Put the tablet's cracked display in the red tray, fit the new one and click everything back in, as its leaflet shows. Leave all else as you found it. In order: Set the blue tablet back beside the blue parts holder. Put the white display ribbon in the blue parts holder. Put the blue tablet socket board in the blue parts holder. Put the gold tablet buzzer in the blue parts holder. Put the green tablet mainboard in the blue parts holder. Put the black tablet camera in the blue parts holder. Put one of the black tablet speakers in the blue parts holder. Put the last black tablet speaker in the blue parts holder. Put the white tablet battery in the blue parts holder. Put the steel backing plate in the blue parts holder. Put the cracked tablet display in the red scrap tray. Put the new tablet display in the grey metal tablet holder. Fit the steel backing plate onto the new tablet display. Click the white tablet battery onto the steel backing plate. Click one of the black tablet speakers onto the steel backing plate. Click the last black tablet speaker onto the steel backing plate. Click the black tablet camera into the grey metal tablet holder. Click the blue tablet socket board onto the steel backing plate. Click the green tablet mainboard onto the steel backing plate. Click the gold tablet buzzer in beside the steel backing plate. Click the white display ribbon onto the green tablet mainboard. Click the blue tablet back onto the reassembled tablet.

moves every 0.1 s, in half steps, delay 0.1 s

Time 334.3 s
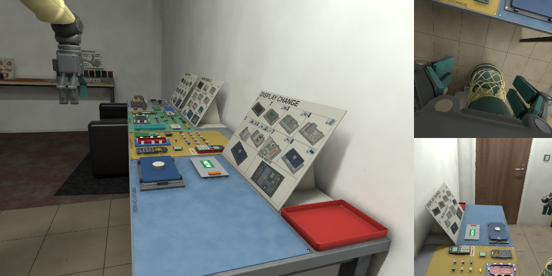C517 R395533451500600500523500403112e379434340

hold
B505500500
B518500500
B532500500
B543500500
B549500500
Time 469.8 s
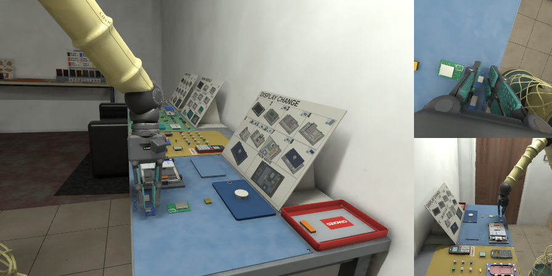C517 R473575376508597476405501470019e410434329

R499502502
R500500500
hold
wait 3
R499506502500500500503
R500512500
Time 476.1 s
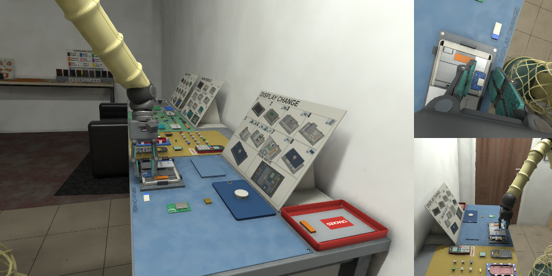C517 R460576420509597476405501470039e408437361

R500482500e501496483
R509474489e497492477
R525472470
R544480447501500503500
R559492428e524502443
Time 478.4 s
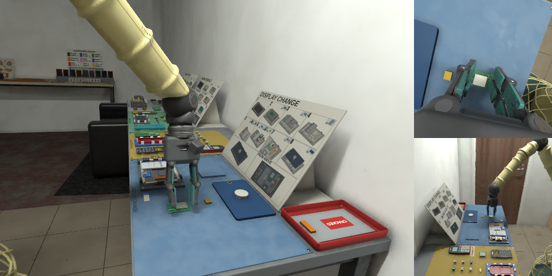C517 R492576382508597476405500470039e422442333

R503514499
R500512500
hold
hold
R500500500
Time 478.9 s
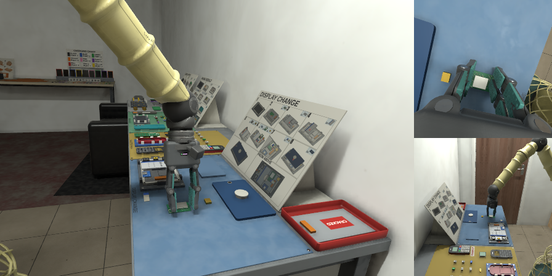C517 R492579382508597476405500470039e423443334

hold
R500500500502500501484
hold
hold
hold
R499498502
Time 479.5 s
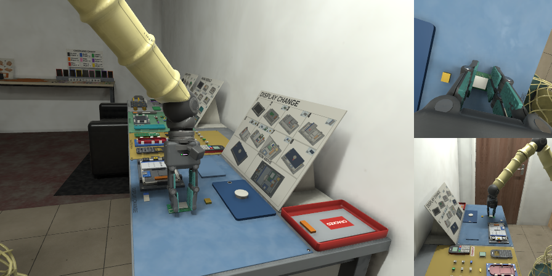C517 R492579382507597477405500470029e423443333

R500484500500500500492
R498470504e487490490
R492460523e485488500
R486460546498500499500e483488519
R478476571e489494543
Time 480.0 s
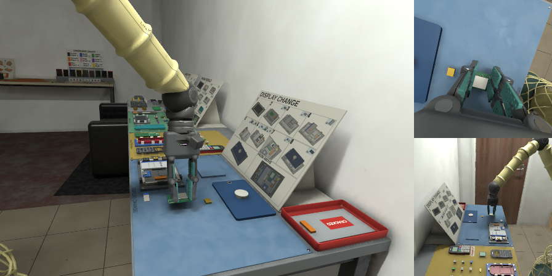C517 R491571387508597477405500470029e420441334

R474492587e495500559
R472498595e497504565
R469500596e497506565
R471500592e495506564
R473500589e495508559
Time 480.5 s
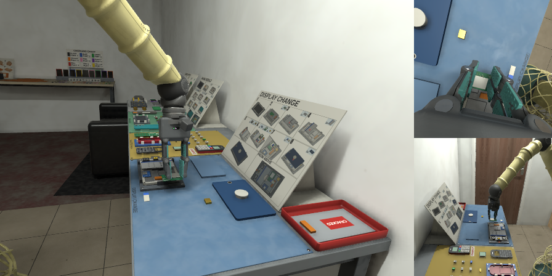C517 R482570414508597476405500470029e418441352

R476502577e496510551
R481506562e498510543
R487512538e503510528
R494516517e506508516
R498512505e506504507
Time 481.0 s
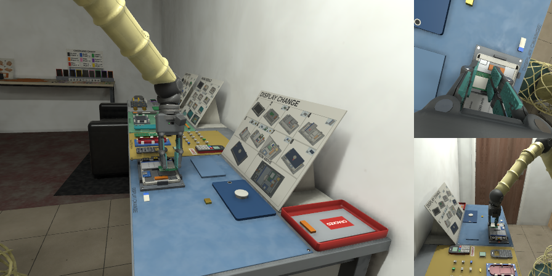C517 R478572426508597476405500470029e418444362

Re502500501
hold
hold
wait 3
R502504501498500499500
R502508501
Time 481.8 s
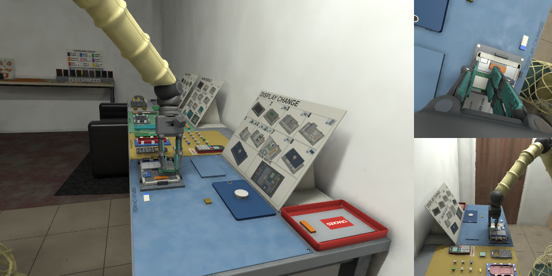C517 R478573426508597476405500470029e418444363

R500510500498500499500
R498508499
R498508499
R500510500
R500512500
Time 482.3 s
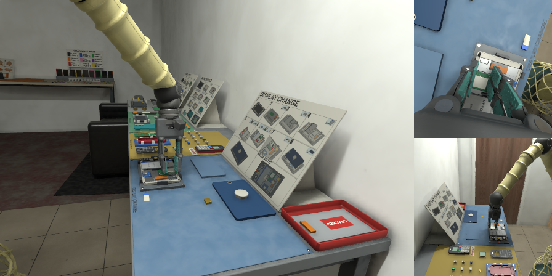C517 R478575426508596475405500470029e419445364

R500516500
hold
hold
R500510500e504506500
R500506500
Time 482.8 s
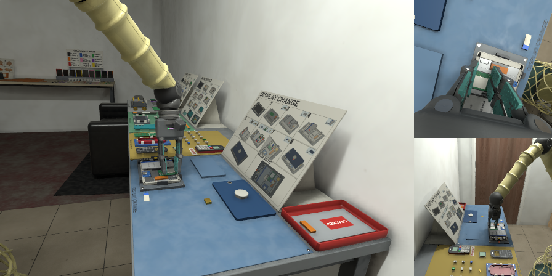C517 R478575426508597476405501470029e419445364

R500504500
hold
hold
R500500500500500500500
hold
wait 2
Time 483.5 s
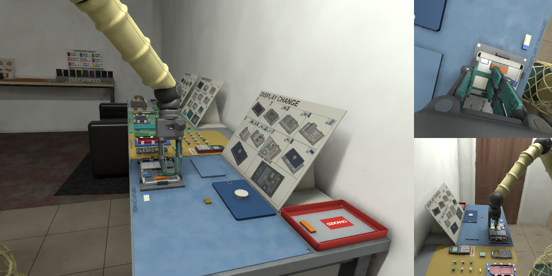C517 R478575426508597475405500470029e419445363

R500500500500500500510
R500500500500500500509
hold
hold
R499496502
R500488500
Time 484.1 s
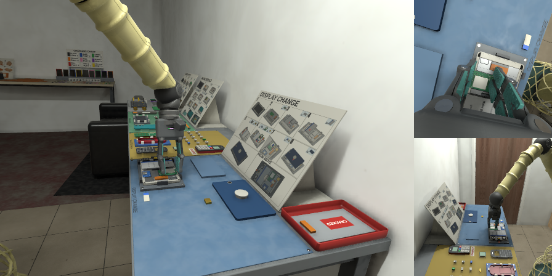C517 R478575426508597475405500470038e419445363

R506480492
R521474474
R539478454e509496460
R554490435e521504448
R564498422e526508444
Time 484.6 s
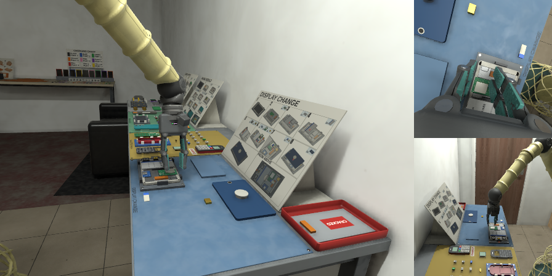C517 R484570419508597476405501470038e420444355

R565500420e525508445
R564500422e524510447
R565500420e524512447
R560504426500500500500e524514452
R551512437
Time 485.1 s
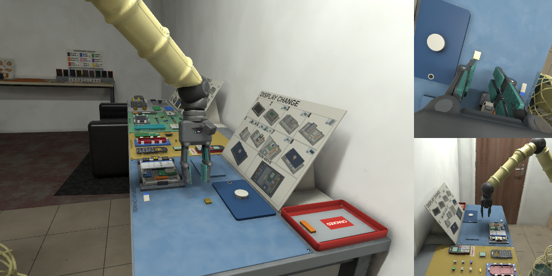C517 R504570395508597476405500470038e428447340

R535522457
R518526480
R504522495
R499510502
hold
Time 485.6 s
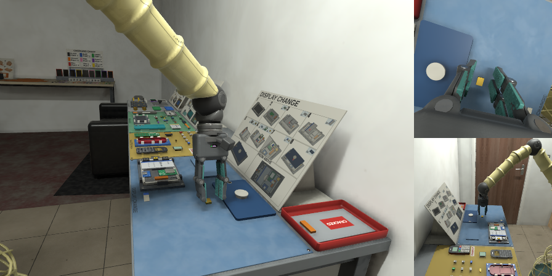C517 R509576389508597476405500470038e431450338

hold
hold
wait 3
R500504500500500500484
R500510500
R500512500
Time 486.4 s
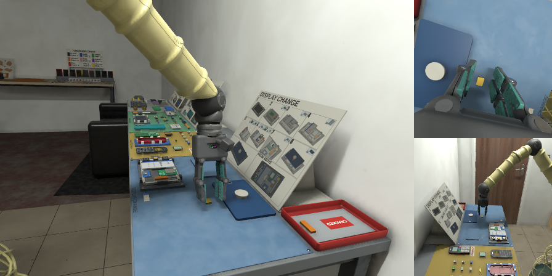C517 R509576389508597476405500470027e432450339

R500510500
R498508499
R498506499e506504492
Re504504491
R500502500
